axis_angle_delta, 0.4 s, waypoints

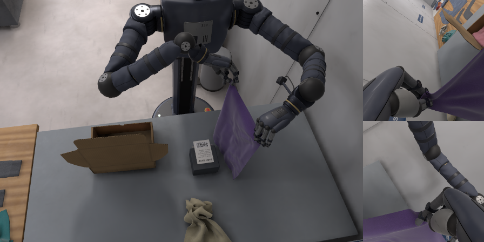R 399 57 408, 48 25 -84, -11 97 22, 0, tips 10 64 116, 21 44 123, 3 72 127, -13 67 122, -28 83 110. L 645 122 404, 35 -20 -91, -20 94 -28, 0, tips 19 -42 125, 23 -53 127, 7 -46 125, -13 -47 122, -28 -49 109. Base. Camera 986 -212 1196, -49 9 -87, 14 99 3

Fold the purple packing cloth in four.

right position: -0.1 -0.1 0.0; rotation: 0.20 -0.83 0.52 0.7; thumb: 1.0 1.5 -0.9; index: -0.2 -1.3 -0.6; middle: 0.1 -0.7 -0.2; ring: 0.0 0.0 0.0; little: 0.0 0.0 0.0
left position: 0.0 0.0 0.0; rotation: 0.07 -0.46 0.88 0.8; thumb: 0.1 -3.5 -1.9; index: -0.3 2.2 -1.0; middle: -0.2 0.8 -0.5; ring: 0.0 0.0 0.0; little: 0.0 0.0 0.0
base: 0.0 0.0 0.0
